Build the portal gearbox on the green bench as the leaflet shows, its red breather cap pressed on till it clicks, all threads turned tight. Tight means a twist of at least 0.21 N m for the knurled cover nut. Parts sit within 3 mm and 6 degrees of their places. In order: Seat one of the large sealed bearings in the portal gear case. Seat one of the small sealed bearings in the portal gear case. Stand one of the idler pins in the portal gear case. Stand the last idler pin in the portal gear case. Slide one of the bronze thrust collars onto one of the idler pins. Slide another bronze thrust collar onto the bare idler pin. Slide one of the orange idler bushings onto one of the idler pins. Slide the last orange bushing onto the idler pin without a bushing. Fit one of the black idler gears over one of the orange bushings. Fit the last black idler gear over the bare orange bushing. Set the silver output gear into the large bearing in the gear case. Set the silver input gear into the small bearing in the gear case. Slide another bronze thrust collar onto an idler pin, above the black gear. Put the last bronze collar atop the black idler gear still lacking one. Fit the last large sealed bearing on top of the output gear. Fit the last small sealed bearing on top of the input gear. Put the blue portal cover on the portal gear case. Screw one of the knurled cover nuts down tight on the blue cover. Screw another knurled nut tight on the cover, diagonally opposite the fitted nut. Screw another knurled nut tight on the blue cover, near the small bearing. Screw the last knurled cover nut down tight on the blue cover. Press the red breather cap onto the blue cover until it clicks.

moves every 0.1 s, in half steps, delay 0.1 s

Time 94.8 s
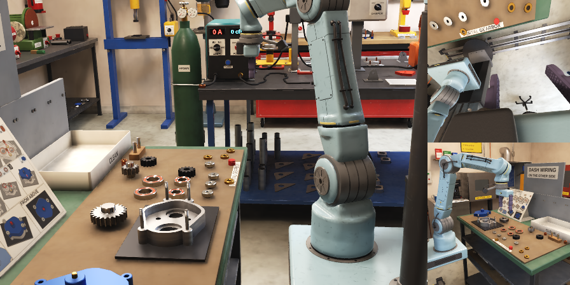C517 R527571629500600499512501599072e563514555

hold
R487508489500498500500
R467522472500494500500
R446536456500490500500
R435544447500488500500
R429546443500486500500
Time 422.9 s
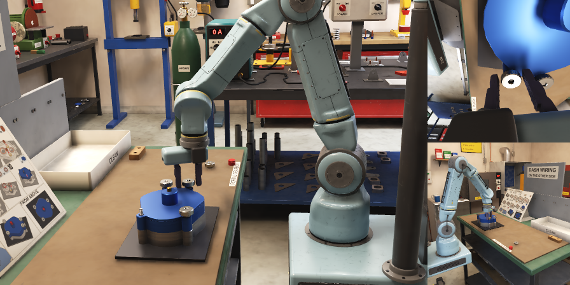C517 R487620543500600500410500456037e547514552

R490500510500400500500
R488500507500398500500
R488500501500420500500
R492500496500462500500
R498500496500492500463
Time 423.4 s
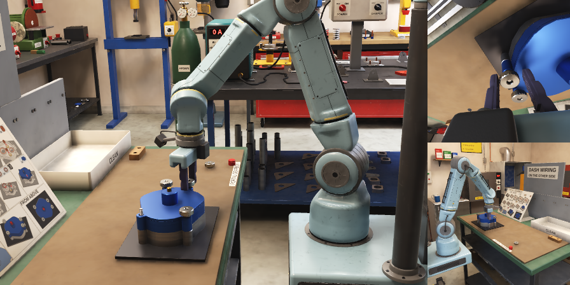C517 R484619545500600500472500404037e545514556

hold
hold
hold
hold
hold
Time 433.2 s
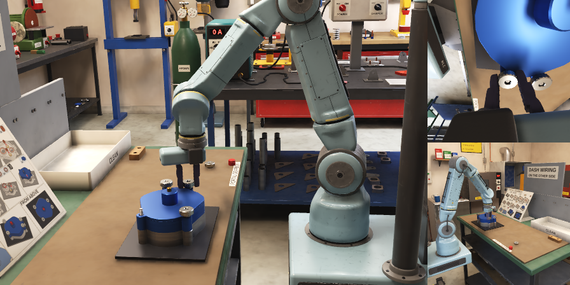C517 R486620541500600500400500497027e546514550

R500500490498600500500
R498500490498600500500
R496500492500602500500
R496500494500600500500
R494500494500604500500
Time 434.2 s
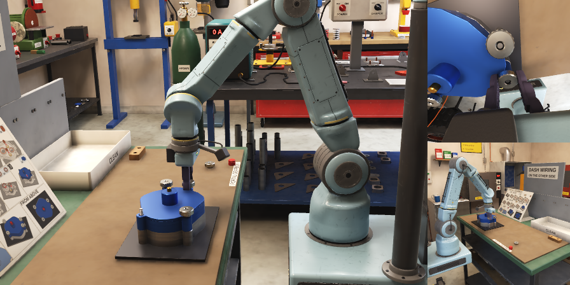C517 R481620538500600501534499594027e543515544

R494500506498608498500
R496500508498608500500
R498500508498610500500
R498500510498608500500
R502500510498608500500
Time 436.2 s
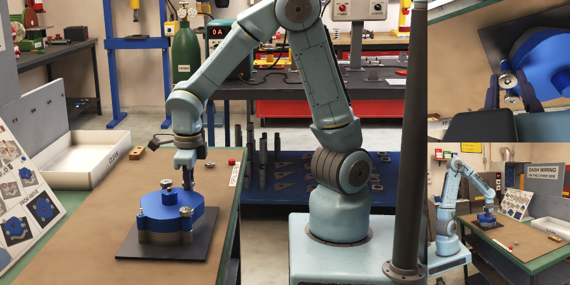C517 R484620545500600500484500401027e544515535

hold
R500500500500502500510
hold
hold
hold
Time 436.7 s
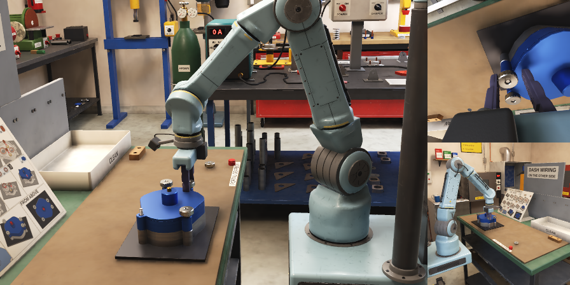C517 R484620545500600500483500402037e544515535

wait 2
R500492500
R500480502
R500456502
R500436502
R502424500
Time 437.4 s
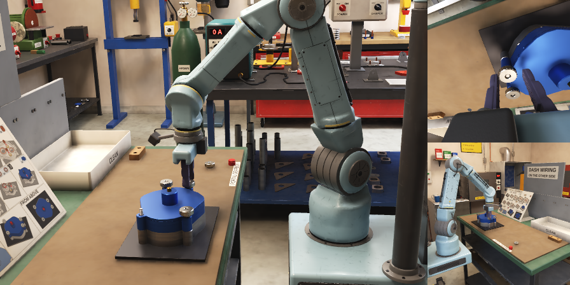C517 R483613545500600500483500402037e550513537

R500424500
R500424500
R500424502
R500424500
R500422500
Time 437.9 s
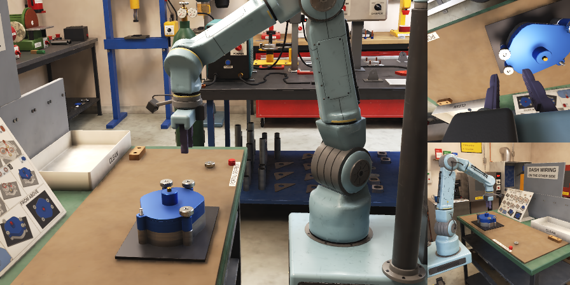C517 R484592545500600500483500402037e560511543

R502426504
R503432512500496500500
R504458536500476500500
R507492558500450500505
R507518564500434500500
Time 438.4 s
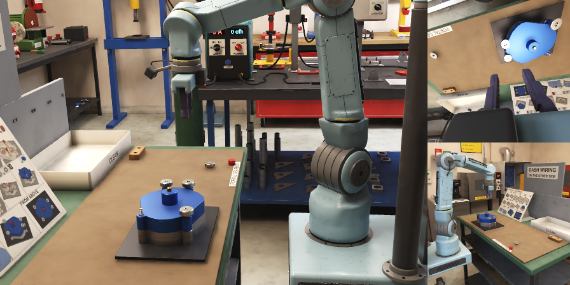C517 R484576551499600500496500400037e565510547

R509532560502424500500
R509538560502420500500
R509540560500420498500
R507538558500422498500
R507538558502422500500
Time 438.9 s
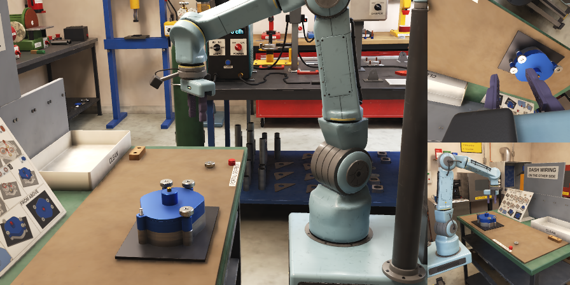C517 R487585567500600499563499422042e562510547

R509536556502424500500
R509536556500424500500
R507536556500424500500
R507536556502426500500
R507536556502424500500
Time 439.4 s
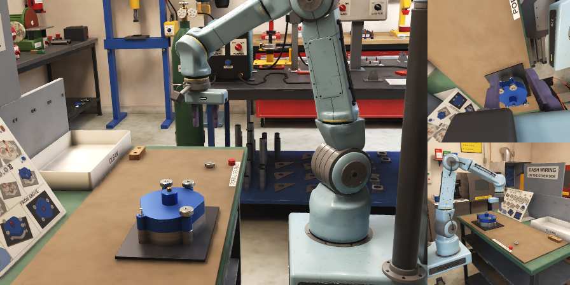C517 R489595583500600499599500483042e554512548

R507536554500424500500e462508506
R509536556500422500500e462510510
R509536556502422500500
R509536558502422500500
R507536558502422500500
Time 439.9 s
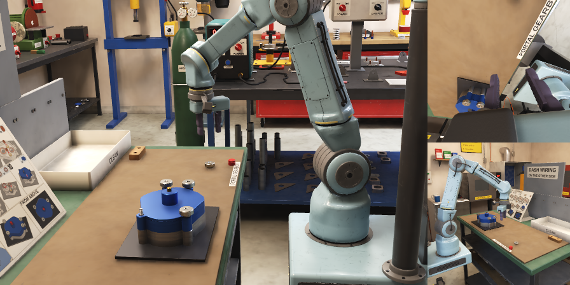C517 R491605598501600500585500553042e544514552

R507538560502420500500
R509538558500420500500
R509538560500420500500
R509540562502422500500
R509542562502424500500
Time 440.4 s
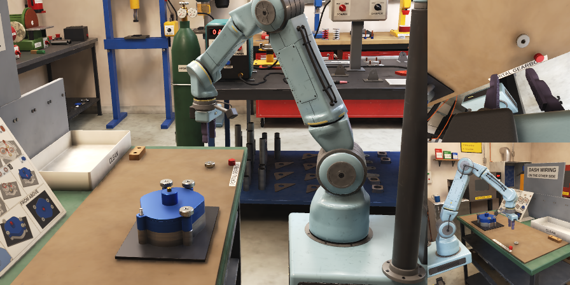C517 R493616614501600500524500597042e535519564

R506546546500446500500
R503554526500474502500
R500546508
R500528500
R500512500
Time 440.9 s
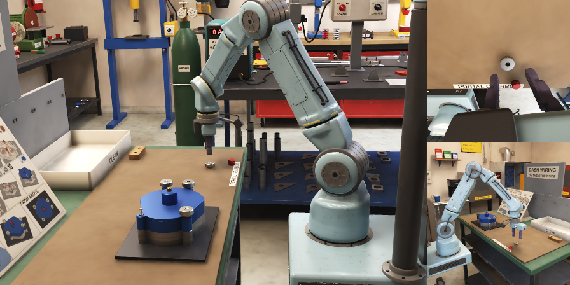C517 R494629623500600500491500600042e530524573

hold
hold
R500502500
R502518500
R502534500
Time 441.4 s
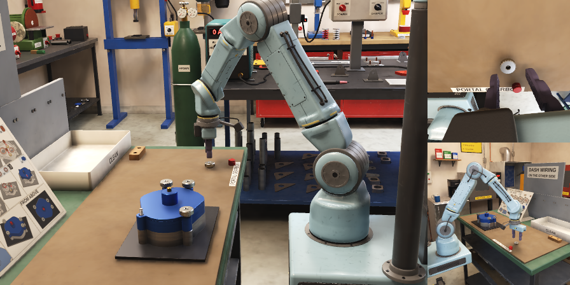C517 R495631623500600500492500600042e529524573

R500538500
R500532502
R500522502
R500512504
hold
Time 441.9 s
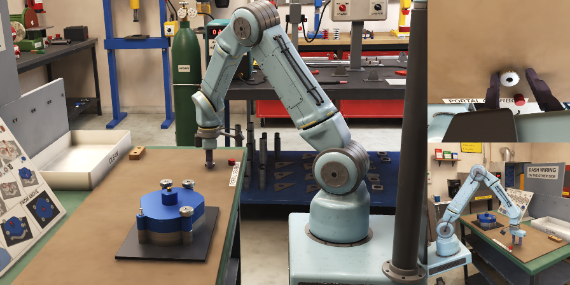C517 R495638623500600500492500600042e526527577

hold
R498500500500500500460
R498500500500500500460
R500500500500500500460
hold
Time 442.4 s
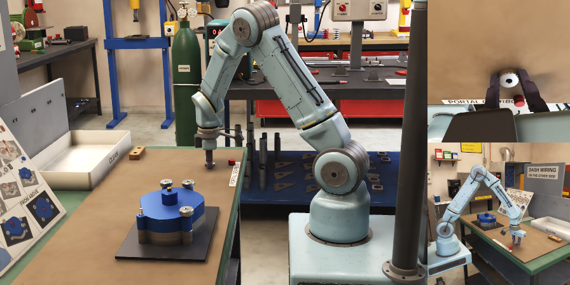C517 R495639623500600500492500600029e526528577

hold
hold
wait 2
R500472496
R498444490
R493436474
